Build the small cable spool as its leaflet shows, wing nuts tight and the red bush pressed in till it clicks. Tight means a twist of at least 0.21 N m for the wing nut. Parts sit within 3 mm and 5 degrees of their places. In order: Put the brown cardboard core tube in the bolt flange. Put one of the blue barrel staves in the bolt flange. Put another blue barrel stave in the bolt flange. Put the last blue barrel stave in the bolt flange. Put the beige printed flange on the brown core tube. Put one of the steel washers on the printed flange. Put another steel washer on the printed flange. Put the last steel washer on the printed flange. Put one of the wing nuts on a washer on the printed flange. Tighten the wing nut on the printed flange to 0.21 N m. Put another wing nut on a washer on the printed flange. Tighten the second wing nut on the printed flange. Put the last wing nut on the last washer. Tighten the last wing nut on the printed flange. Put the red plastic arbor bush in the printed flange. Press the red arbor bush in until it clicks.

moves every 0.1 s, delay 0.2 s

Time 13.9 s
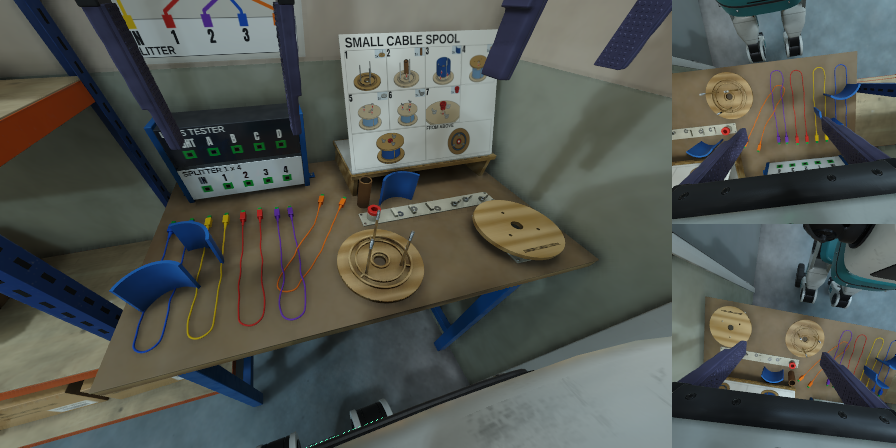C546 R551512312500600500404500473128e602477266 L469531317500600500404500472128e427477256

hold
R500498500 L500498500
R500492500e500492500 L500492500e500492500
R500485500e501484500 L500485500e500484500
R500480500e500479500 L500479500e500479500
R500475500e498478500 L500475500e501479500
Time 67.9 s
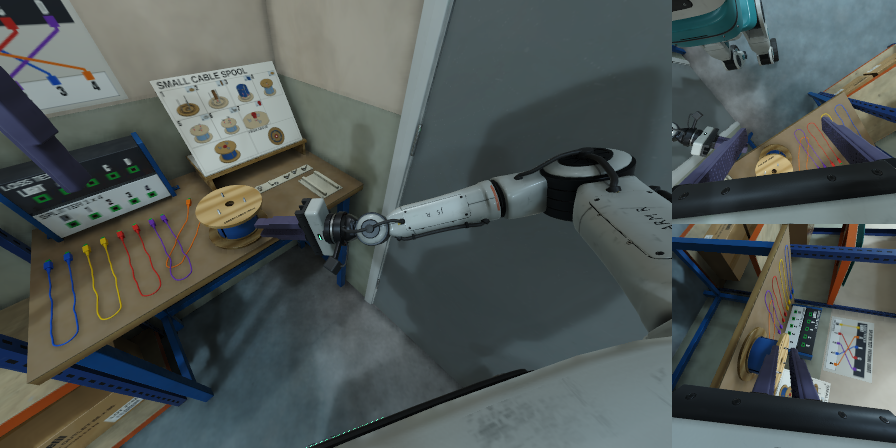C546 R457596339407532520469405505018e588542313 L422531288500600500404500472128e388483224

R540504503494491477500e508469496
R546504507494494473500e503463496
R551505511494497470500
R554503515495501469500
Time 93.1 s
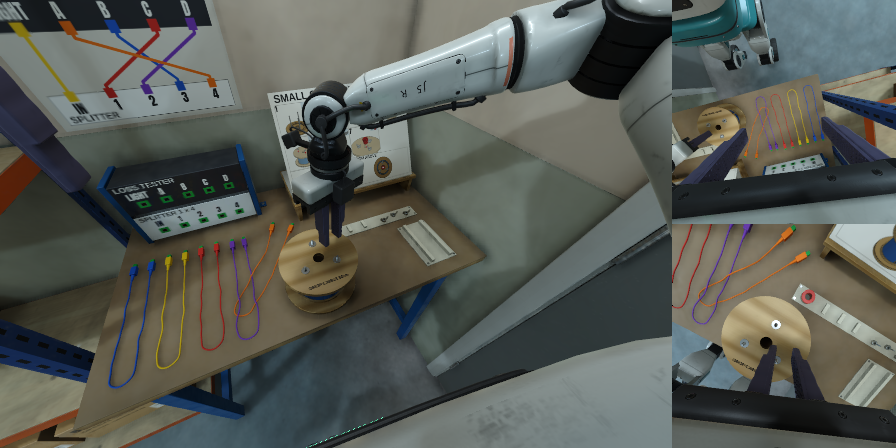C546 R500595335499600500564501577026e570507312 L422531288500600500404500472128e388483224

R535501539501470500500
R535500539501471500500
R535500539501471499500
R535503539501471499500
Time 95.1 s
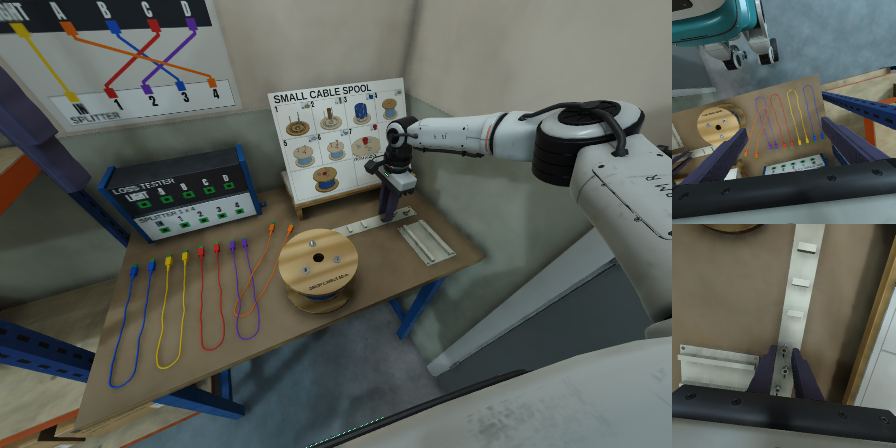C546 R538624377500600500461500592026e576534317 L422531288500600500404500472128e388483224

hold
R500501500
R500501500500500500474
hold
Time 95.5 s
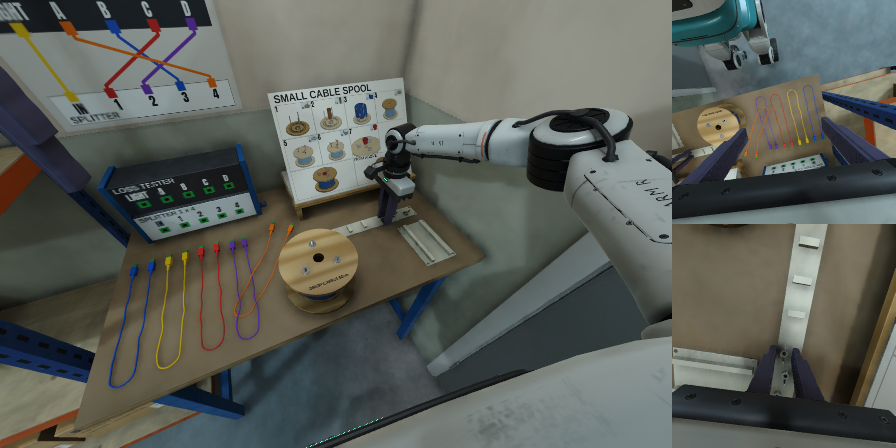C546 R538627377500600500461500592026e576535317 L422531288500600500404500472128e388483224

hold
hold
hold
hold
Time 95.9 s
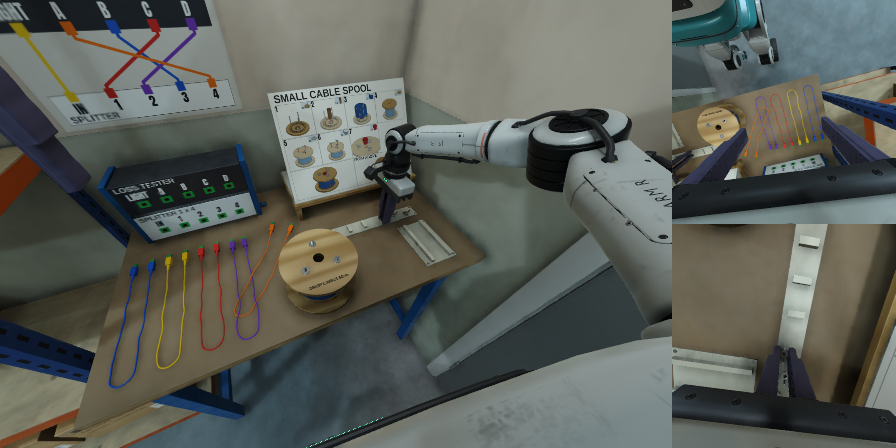C546 R538627377500600500461500592013e576535317 L422531288500600500404500472128e388483224

R499487499500498500500
R497474495500495500500
R489468485500485500500
R481470473500473500500
R476475466500466500500
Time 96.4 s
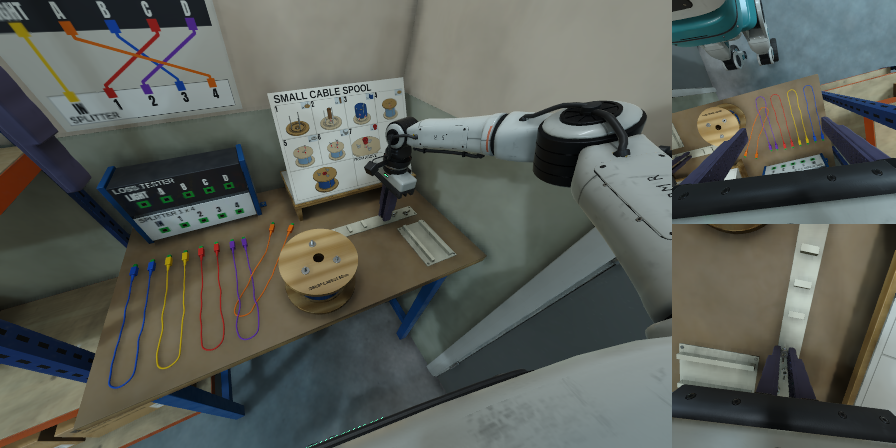C546 R537620375500600500455500589013e579530316 L422531288500600500404500472128e388483224

R474480463499463499500
R473483462499461499500e501485497
R473484463499461500500
R473484462499461500500
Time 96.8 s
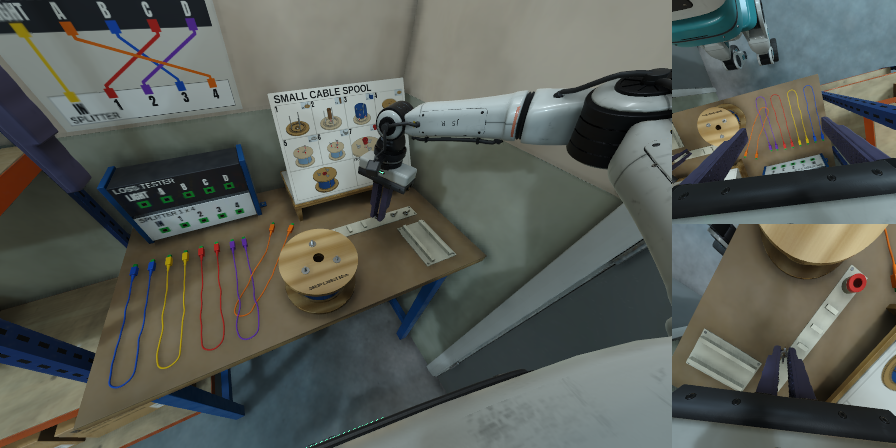C546 R526609360500600501416500554013e582522314 L422531288500600500404500472128e388483224

R473484462499461500500
R473484462499462500500
R473484462499462500500e489490501
R473483462499462500500e486489501
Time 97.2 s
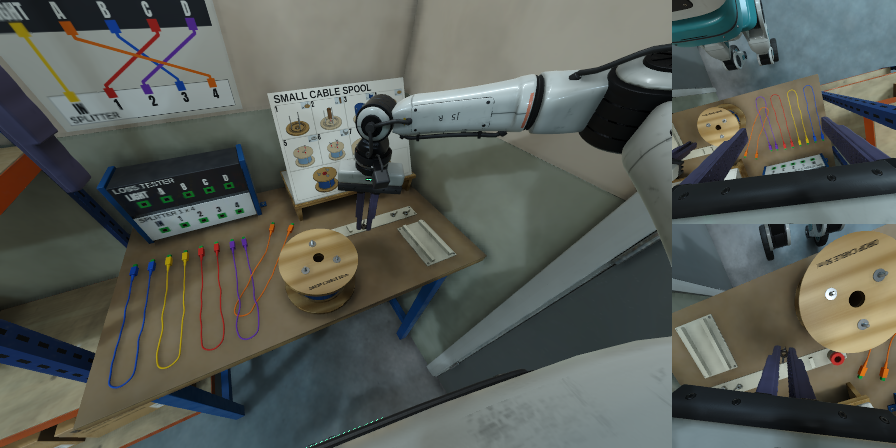C546 R514602344500600501400500496013e581519313 L422531288500600500404500472128e388483224

R474484464499463500500e485491501
R479488471499470500500
R485491479499479500500
R492495488499489500500
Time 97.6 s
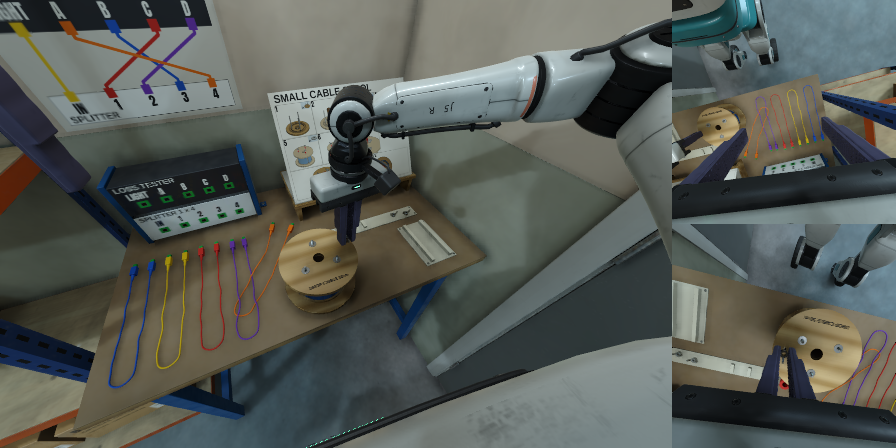C546 R502595327500600501418500443013e575514314 L422531288500600500404500472128e388483224

hold
R500500500500500500500
R501501501
R501502501
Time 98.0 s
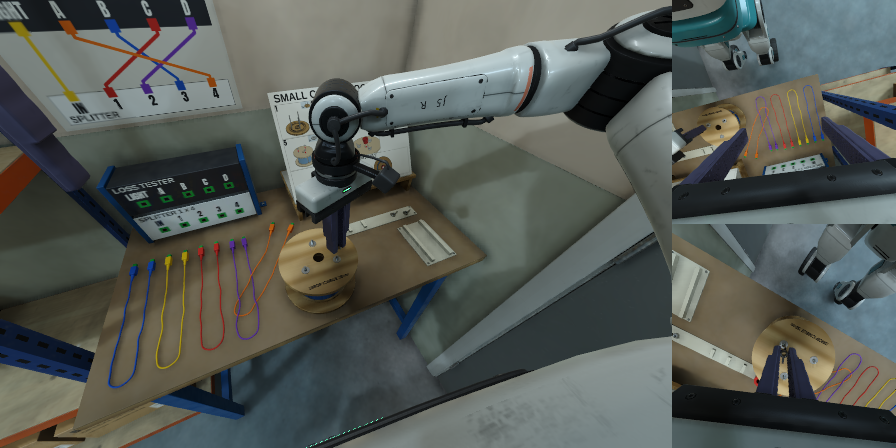C546 R499593323500600500427500432013e573514314 L422531288500600500404500472128e388483224

R501510500
R502518499
R502517499
R501513500
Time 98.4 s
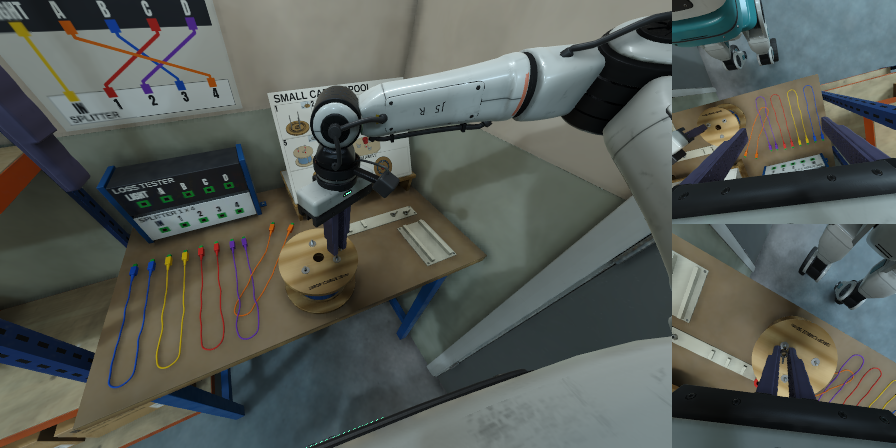C546 R500597323500600500427500432013e573516315 L422531288500600500404500472128e388483224

R500510500
R500509500
R500506500
R500502500
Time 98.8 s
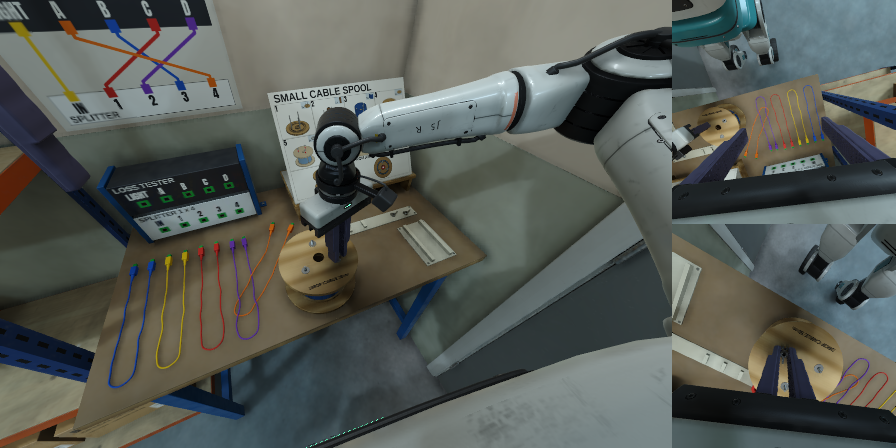C546 R500602323500600500427500432013e573518315 L422531288500600500404500472128e388483224

hold
hold
R501501501500522500500
R500501501500545500500e498493499
R500501501500553500500
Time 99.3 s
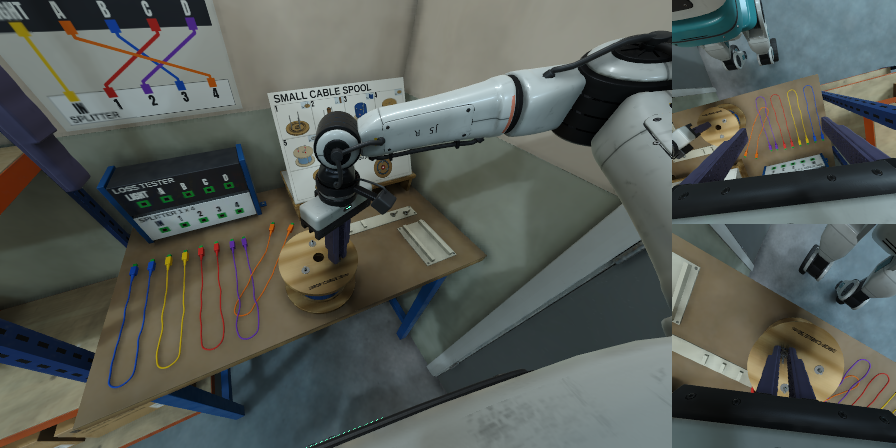C546 R500602323500600500419500442013e573518315 L422531288500600500404500472128e388483224

R500501501500554500500
R501501501500554500500e498493498
R501501501500554500500
R501501501501554500500
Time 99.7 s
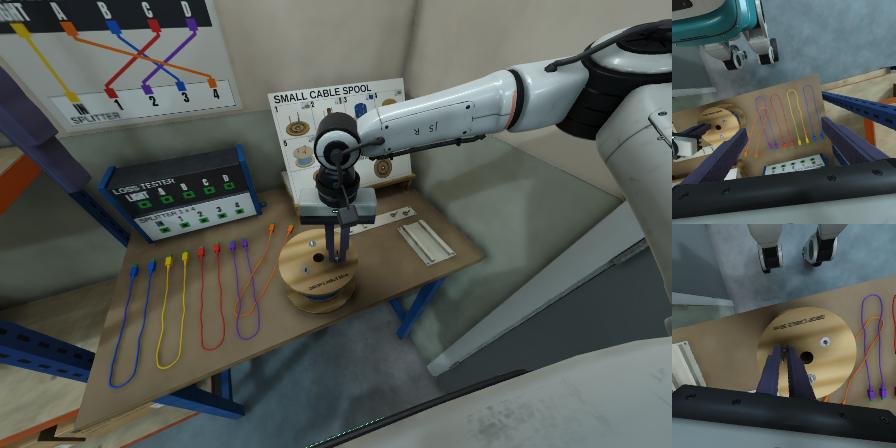C546 R500602323500600500402500520013e572515315 L422531288500600500404500472128e388483224

R501501501501553500500
R501501501500553500500e496491498
R501501501500554500500
R501501501500554500500
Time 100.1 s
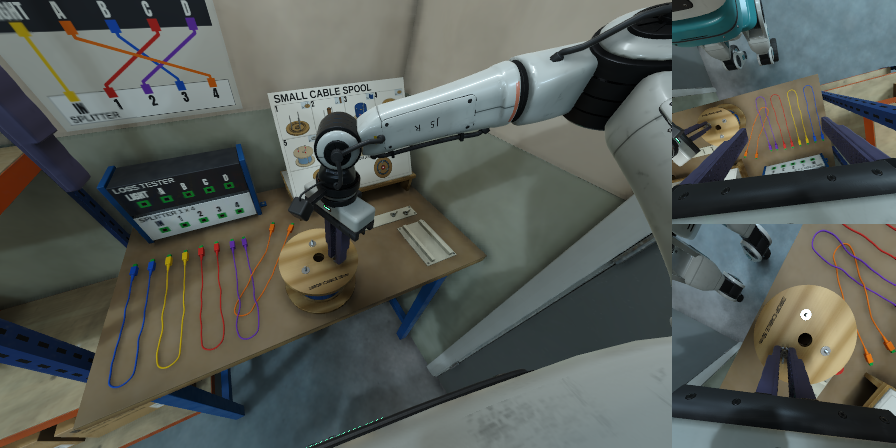C546 R500602323500600500447500585013e571512314 L422531288500600500404500472128e388483224

R501501501500554500500e496491497
R501501500500554500500
R501501500500553500500
R501501500500553500500
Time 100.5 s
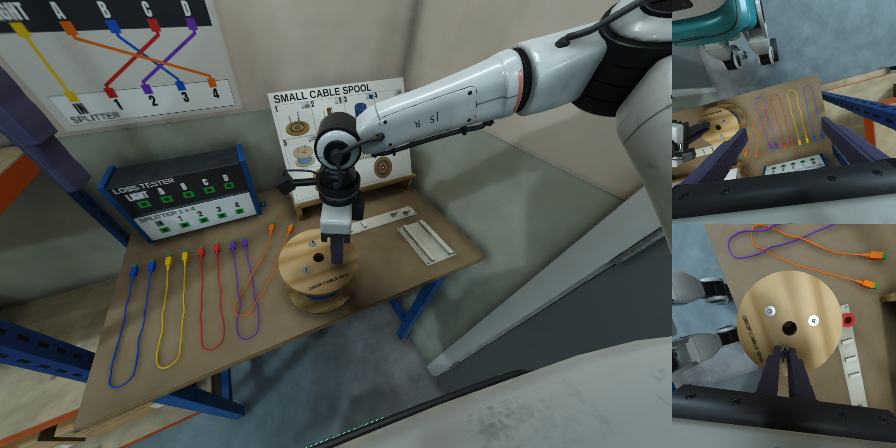C546 R500602323500600500527500596013e570508313 L422531288500600500404500472128e388483224

R501501500500553500500e493489496
R501501500500554500500
R501501500499554500500
R501501500499553500500
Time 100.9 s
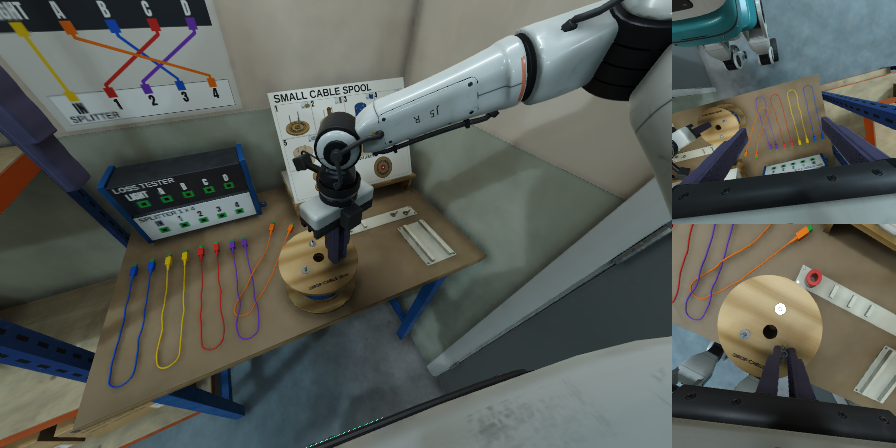C546 R500602323499600501588500547013e568504311 L422531288500600500404500472128e388483224

R501501500500553499500
R500501500500553499500e495496499
R500501500500552500500
R500501500500546500500e500502501
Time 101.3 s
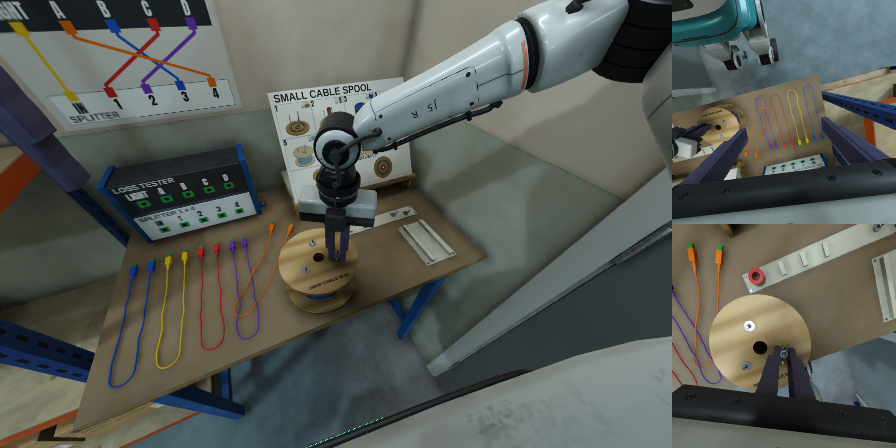C546 R500603323500600500595500468013e566501310 L422531288500600500404500472128e388483224

R500501500500536500500
R500501500500520500500
R500501500500507500500
hold
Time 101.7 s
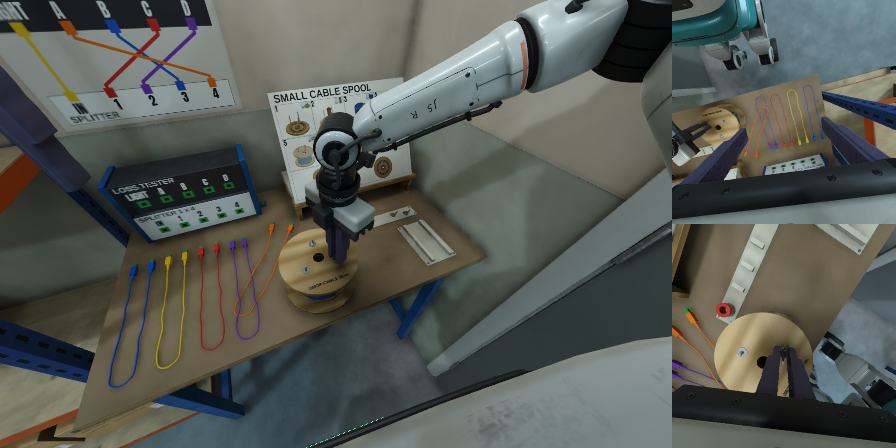C546 R500603323500600501565500424013e565500310 L422531288500600500404500472128e388483224

hold
R500501500500499500521
hold
hold
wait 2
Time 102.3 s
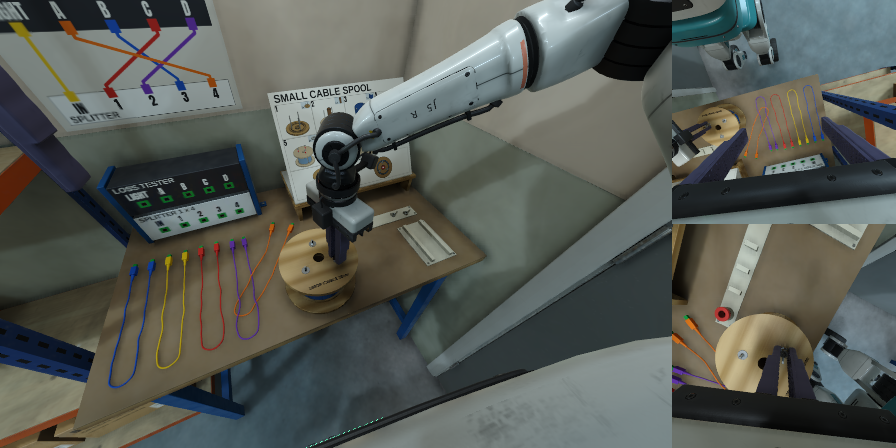C546 R500603323500600501564500423016e565500310 L422531288500600500404500472128e388483224

hold
R500500500500496500500
R500500500500475500500
R500500500500454500500
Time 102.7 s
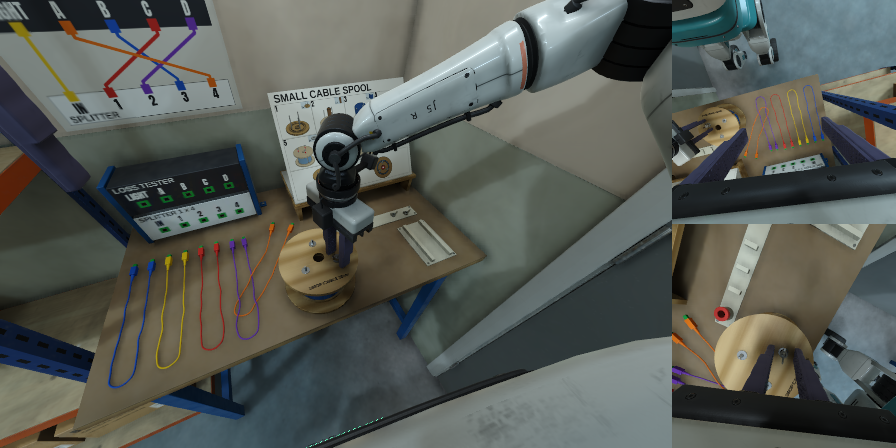C546 R500603323500600501565500424034e565501310 L422531288500600500404500472128e388483224

R500500500500445500500
R500500501500442500500
R500500500500442500500
R500500500500443500500
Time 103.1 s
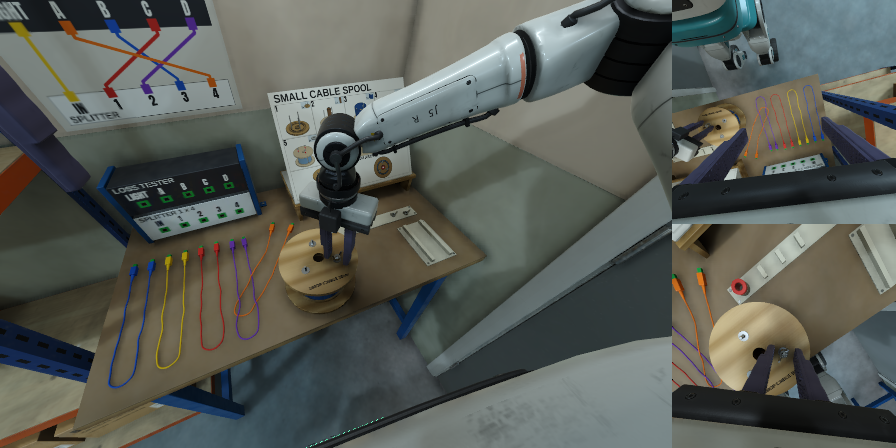C546 R500603323500600500598500482034e569506312 L422531288500600500404500472128e388483224

R500500500500443500500e502506502
R500500500500443500500
R500500500500442500500
R500501500500442500500
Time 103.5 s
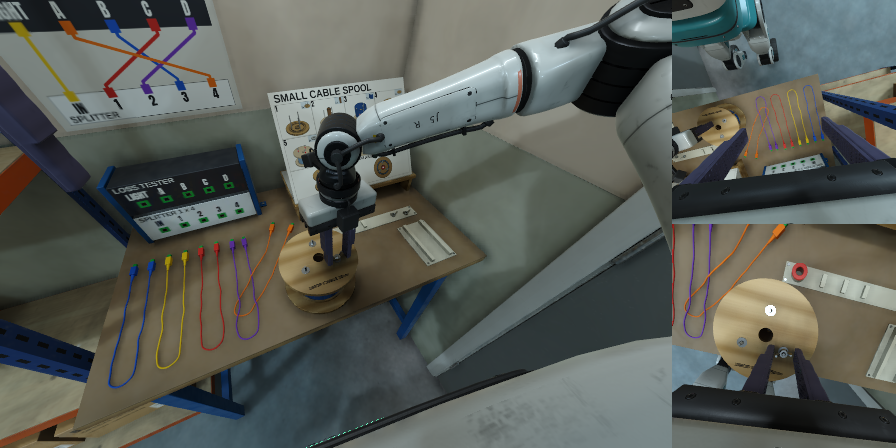C546 R500603323500600500576500565034e570510313 L422531288500600500404500472128e388483224

R500500500500443500500
R500500500500443500500e501507502
R500500500500442500500
R500500500500442500500
